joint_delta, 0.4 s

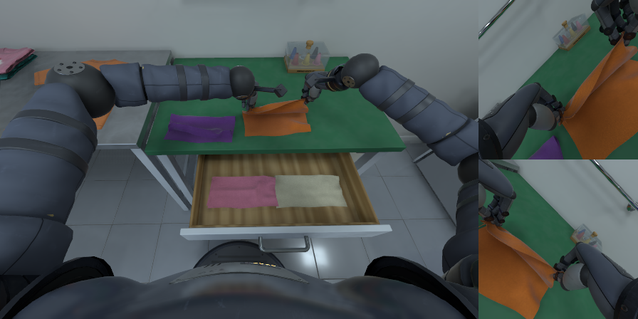R joints 64 51 -62 98 53 -61 33, 635 -235 844, 12 3 -99, 97 23 13, 0, tips 12 44 123, 21 49 125, 6 50 126, -13 47 122, -27 49 109. L joints 89 13 -101 85 47 -61 76, 633 -43 817, 12 -2 -99, -97 20 -12, 0, tips 19 -50 119, 22 -56 127, 5 -38 121, -12 -47 122, -28 -83 110. Torso joints 565. Base. Head 0 57. Camera 120 0 1262, 54 0 -84, 0 -100 0

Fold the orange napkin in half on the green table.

R439547505575431556556500t508536478i497477488m499487492r500500500l500500500 L480518488565406483577500t502477485i497531485m500502498r500500500 B500500500
